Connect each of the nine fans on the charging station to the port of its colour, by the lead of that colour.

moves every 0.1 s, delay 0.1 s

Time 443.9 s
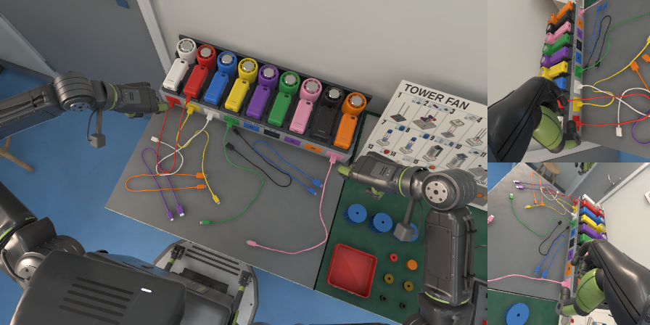C572 R570682295502600503418500558026t516518606i516575608m506543574r491540566l478539559e589665215 L444693346489595528404497473016t517475607i517431607m506456574r490460566l479461560e353646306

R511501492497502502500 L556525492516482505500t500499500e567488544
L556527493516481506500
L554529494516481508500
L552531495515481509500
R499499499 L551533496515480510500
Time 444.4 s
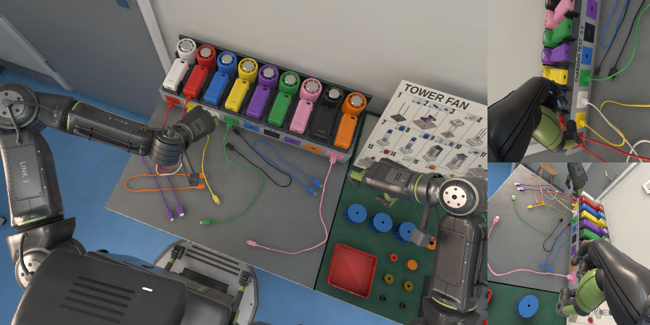C572 R573683293500600500419500559026t516518606i516575608m506543574r491540566l478539559e589665214 L474708343463581545420497441015t517474606i517431607m506456574r490460566l479461560e400643327

L550535497514481511500t500501500e606523495
L546534496512484510500e593529484
L538530496509487508500e568539482
L527524497505492505500e540540487
L516517498e519534493
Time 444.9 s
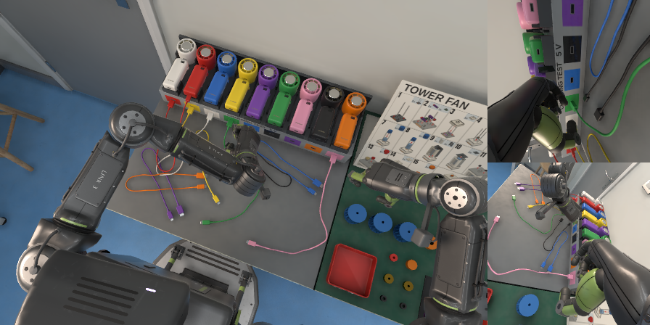C572 R573683293500600500419500559026t516518606i516575608m506543574r491540566l478539559e589665214 L496725341439565546439498421016t517475606i517431607m506456574r490460566l479461560e443660321

L507509499
hold
hold
hold
hold
